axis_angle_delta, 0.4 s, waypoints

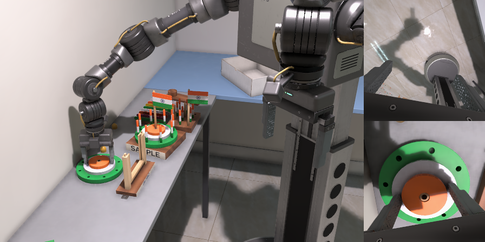R 541 -440 43, 0 0 -100, -82 57 0, 85. L 495 394 506, 0 0 -100, 0 -100 0, 110. Base. Camera 1019 827 908, -49 -73 -47, -83 56 -2

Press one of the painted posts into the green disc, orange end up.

right position: 0.0 0.0 0.9
left position: 0.0 0.0 0.0
base: 0.0 0.0 0.0
